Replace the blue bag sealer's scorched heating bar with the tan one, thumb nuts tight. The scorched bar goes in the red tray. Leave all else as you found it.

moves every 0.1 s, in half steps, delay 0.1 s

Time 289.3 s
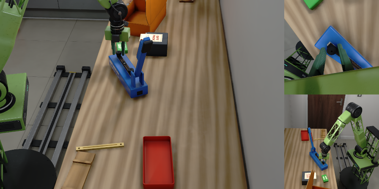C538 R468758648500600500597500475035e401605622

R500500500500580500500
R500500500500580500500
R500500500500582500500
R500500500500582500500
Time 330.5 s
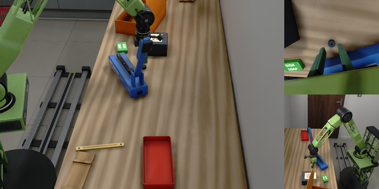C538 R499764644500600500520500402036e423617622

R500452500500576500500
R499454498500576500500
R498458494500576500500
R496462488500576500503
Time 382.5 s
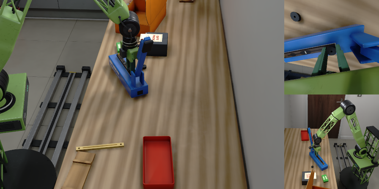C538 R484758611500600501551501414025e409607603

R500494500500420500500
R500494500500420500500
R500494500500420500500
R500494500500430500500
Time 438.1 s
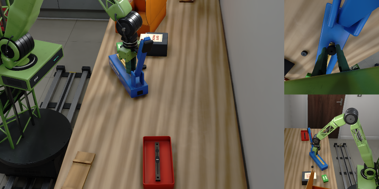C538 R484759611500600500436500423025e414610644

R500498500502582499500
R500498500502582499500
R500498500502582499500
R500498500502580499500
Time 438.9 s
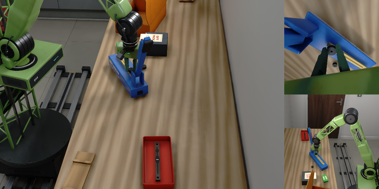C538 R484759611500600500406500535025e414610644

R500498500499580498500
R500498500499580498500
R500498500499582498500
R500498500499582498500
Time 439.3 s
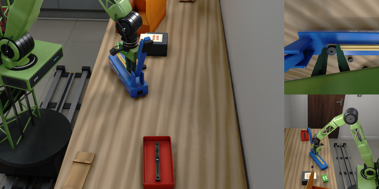C538 R484759611500600500444500583025e414610644

R500498500499580498500
R500498500499580498500
R500498500499576498500
R500498500499548498500
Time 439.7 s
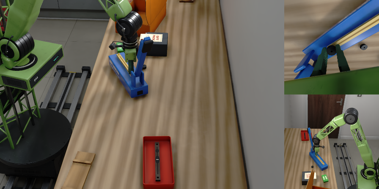C538 R484759611500600500502500600025e414610644

hold
hold
hold
hold
R500498500499500498510
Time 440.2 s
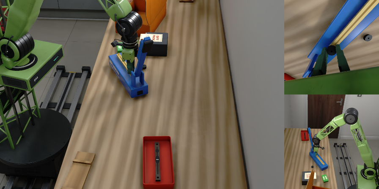C538 R484759611500600500523500597025e414610644

hold
hold
hold
R500502500500494500500
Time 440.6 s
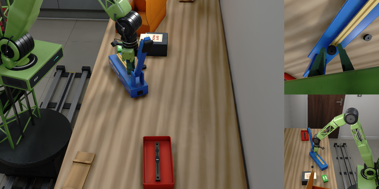C538 R484758611501600500523500597035e413609644

R500500500500466500500
R500500500500436500500
R500500500500422500500
R500500500498418501500
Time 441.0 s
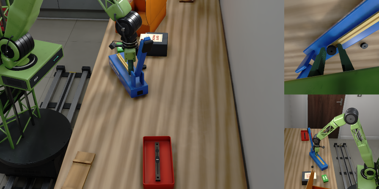C538 R484758611501600500491500600035e413609644

R500500500498418501500
R500500500500418500500
R500500500500420500500
R500500500500420500500
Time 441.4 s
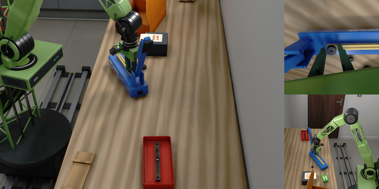C538 R484758611500600500434500575035e414609644

R500500500500418500500
R500500500500418500500
R500500500500420500500
R500500500500420500500
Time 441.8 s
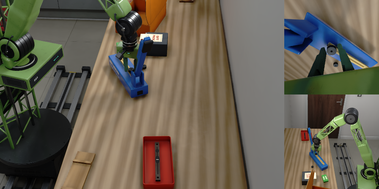C538 R484758611501600500403501523035e413609644

R500500500500420500500
R500500500500418500500
R500500500500418500500
R500500500500420500500
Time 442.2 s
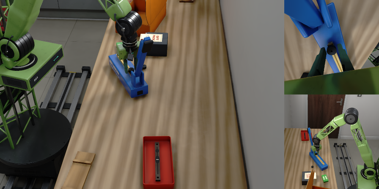C538 R484758611501600500405501470035e414609644

R500500500500420500500
R500500500498418501500
R500500500498418501500
R500500500500420500500
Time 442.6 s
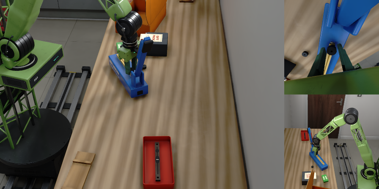C538 R484758611500600500446500416035e414609644

R499500498500420500500
R500500500500418500500
R500500500500418500500
R500500500500420500500
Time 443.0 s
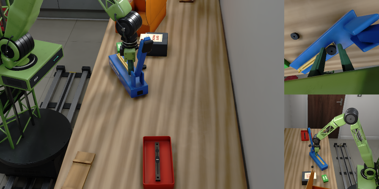C538 R484758611500600500505500400035e414609644

R500500500500420500500
R500500500500420500500
R500500500500418500500
R500500500500418500500
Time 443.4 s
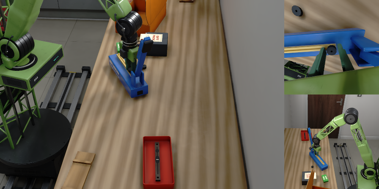C538 R484758611500600500562500421035e414610644

R500500500500420500500
R500500500500420500500
R500500500500418500500
R500500500500418500500
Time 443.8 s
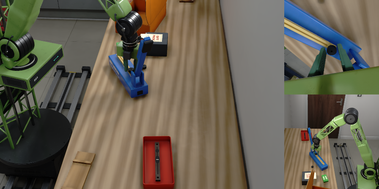C538 R484758611500600500596500472035e414610644

R500500500499426498500
R500500500499454498500
hold
R500500500
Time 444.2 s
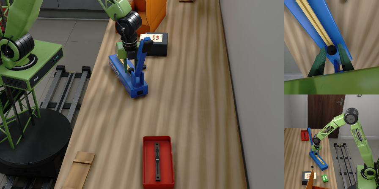C538 R484758611501600500599499516035e413609644

R500500500500500500481
hold
R500500500
hold
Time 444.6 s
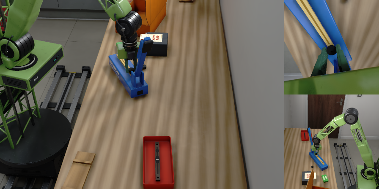C538 R484758611501600500599499516025e414609644

hold
hold
R500498500500506500500
R500498500500534500500
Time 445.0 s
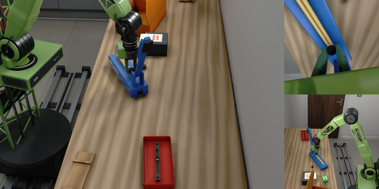C538 R484759611501600500599499515024e414609644

R500498500500566500500
R500498500500578500500
R500498500500580500500
R500498500500582500500
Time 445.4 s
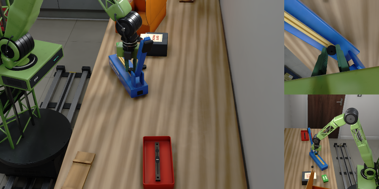C538 R484759611500600500595499468024e414609644

R500498500500582500500
R500498500500580500500
R500498500500580500500
R500498500502582499500
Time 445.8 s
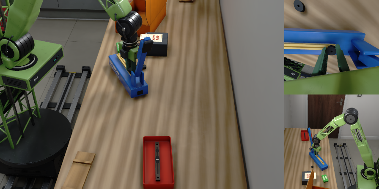C538 R484759611500600499559499419024e414609644

R500498500502582499500
R500498500502582499500
R500498500502582499500
R500498500502580499500
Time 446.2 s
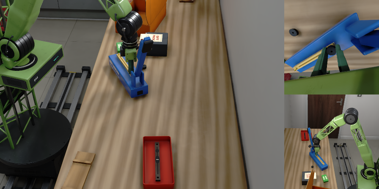C538 R484759611500600500500500400024e414610644

R500498500502580499500
R500498500502582499500
R500498500502582499500
R500498500502580499500
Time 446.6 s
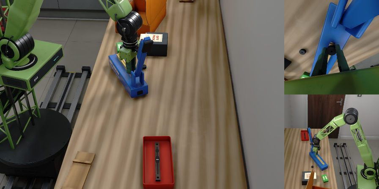C538 R484759611500600500449500414024e414610644

R500498500502580499500
R500498500500582497500
R500498500500582497500
R500498500500582497500
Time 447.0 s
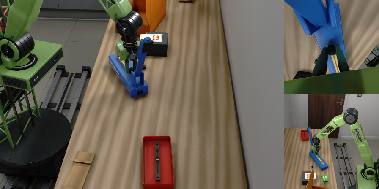C538 R484759611500600500406500467024e414610644

R500498500499582498500
R500498500499580498500
R500498500499580498500
R500498500499582498500
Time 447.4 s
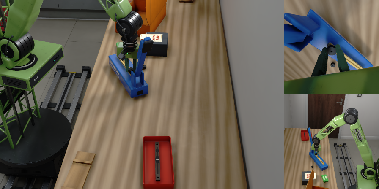C538 R484759611500600500404500528024e414610644

R500498500499582498500
R500498500499580498500
R500498500499580498500
R500498500499582498500
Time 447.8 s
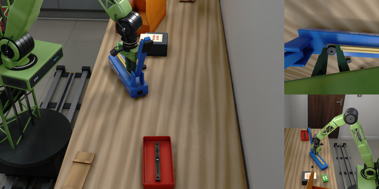C538 R484759611500600500438500578024e414610644

R500498500499582498500
R500498500499580498500
R500498500499580498500
R500498500500576500500
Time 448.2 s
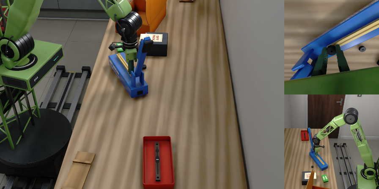C538 R484759611500600500495500600024e414610644

R500498500500548500500
hold
hold
hold
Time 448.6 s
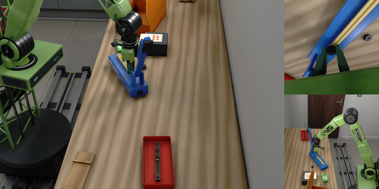C538 R484759611500600500523500597024e414610644

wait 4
R500498500498500501510
hold
hold
hold
R500500500500482500500
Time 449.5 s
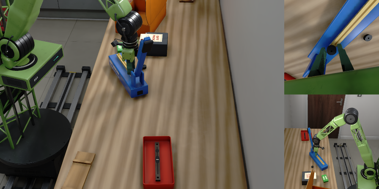C538 R484758611500600500523500597034e414609644

R500500500500448500500
R500500500500426500500
R500500500500420500500
R498500501500420500500
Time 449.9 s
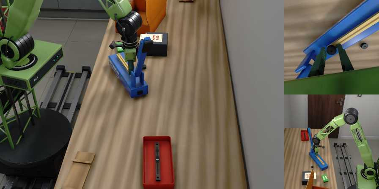C538 R484758611500600500490500600034e414609644

R498500501500420500500
R500500500500418500500
R502500499500418500500
R500500500500420500500
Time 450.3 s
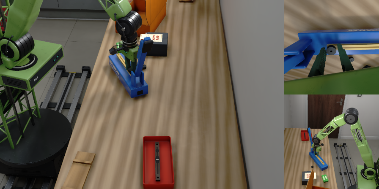C538 R484758611500600500434500575034e414609644

R500500500500420500500
R500500500500418500500
R500500500500418500500
R500500500500420500500
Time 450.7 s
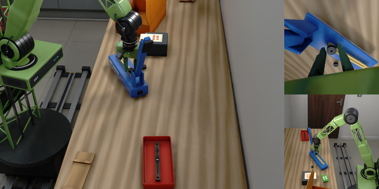C538 R484758611500600500403500523034e414609644

R500500500500420500500
R500500500500418500500
R500500500500418500500
R500500500500420500500
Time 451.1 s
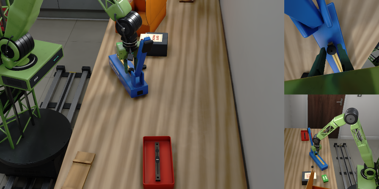C538 R484758611501600500407501463034e413609644

R500500500500420500500
R500500500500418500500
R500500500498418501500
R500500500498420501500
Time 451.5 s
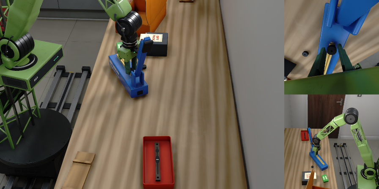C538 R484758611501600500440501420034e414609644

R500500500500420500500
R500500500500418500500
R500500500500418500500
R500498500500420500500
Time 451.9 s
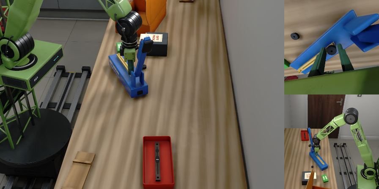C538 R484758611500600500505500400034e414609644

R500500500500420500500
R500500500500420500500
R500500500500418500500
R500500500500418500500
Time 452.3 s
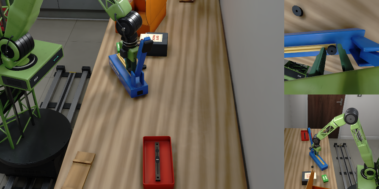C538 R484758611500600500562500421034e414609644

R500500500500420500500
R500500500500420500500
R500500500500418500500
R500500500500418500500
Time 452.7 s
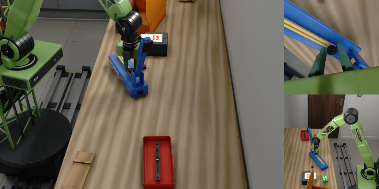C538 R484758611500600500596500472034e414609644

R500500500500438500500
R500500500499472498500
R500500500
R500500500500500500500
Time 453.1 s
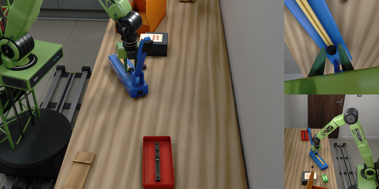C538 R484758611500600500599500515034e413609644

R500500500501500502482
hold
hold
hold
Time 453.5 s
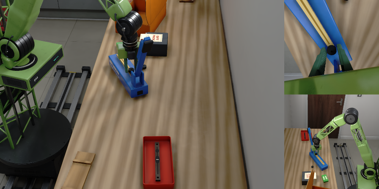C538 R484758611500600500599500516027e414609644

hold
hold
hold
hold
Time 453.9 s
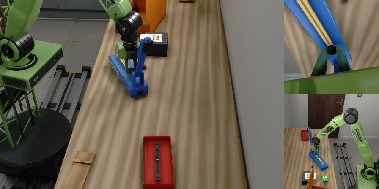C538 R484758611500600500599500516025e414609644

R500500500499518498500
R500500500500552500500
R500500500500574500500
R500500500500580500500
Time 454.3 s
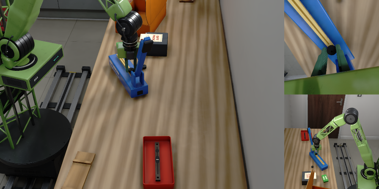C538 R484758611500600500600500498025e414610644

R500500500500580500500
R500500500500582500500
R500500500500582500500
R498500501500580500500
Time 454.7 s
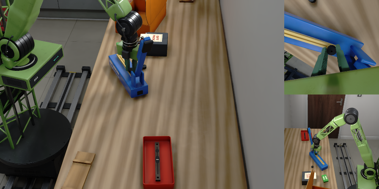C538 R484758611500600500580500440025e414609644

R498500501500580500500
R498500501500582500500
R498500501500582500500
R498500501500582500500
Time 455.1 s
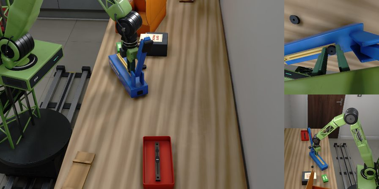C538 R484758611500600500531500405025e414609644

R498500501500582500500
R498500501500580500500
R498500501500580500500
R498500501500582500500
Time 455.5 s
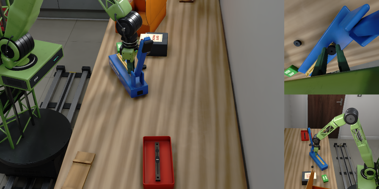C538 R484758611500600500470500405025e414609644

R498500501500582500500
R498500501500580500500
R498500501500580500500
R500500503500582500500
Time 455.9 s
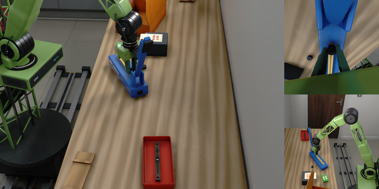C538 R484758611500600500420500440025e414609644

R500500503502582499500
R500500503502580499500
R500500503500580500500
R500500503502582499500
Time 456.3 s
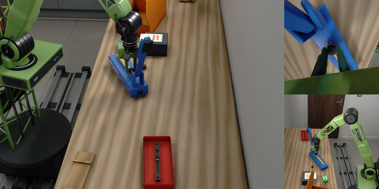C538 R484758611500600500400500497025e414609644

R500500503502582499500
R500500503502582499500
R501500502502580499500
R501500502502580499500
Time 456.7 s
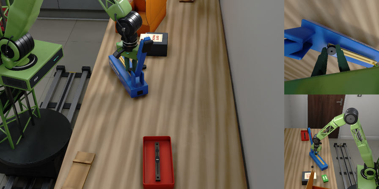C538 R484758611500600500417500556025e414609644

R501500502502582499500
R501500502500582500500
R501500502499580498500
R501500502499580498500
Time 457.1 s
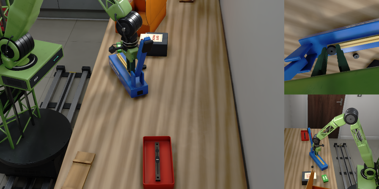C538 R484758611500600500465500594025e414610644

R501500502499582498500
R500500500499564498500
R500500500499530498500
hold
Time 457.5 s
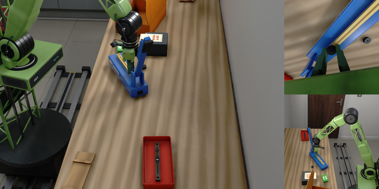C538 R484758611500600500520500598025e414610644

hold
R501500502499500498510
hold
hold
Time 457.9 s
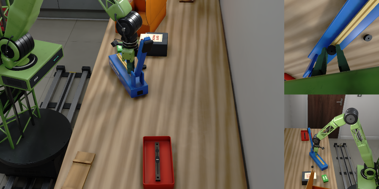C538 R484758611500600500524500597025e414610644

hold
R499500498500494500500
R500500500500466500500
R500500500500434500500
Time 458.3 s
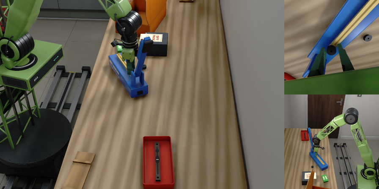C538 R484758611500600500522500598035e414609644

R500500500500420500500
R500500500500420500500
R500500500500420500500
R500500500500418500500
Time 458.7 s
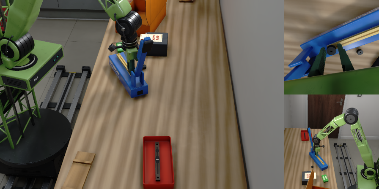C538 R484758611501600500468500595035e413609644

R500500500500418500500
R500500500500420500500
R500500500500420500500
R500500500500418500500
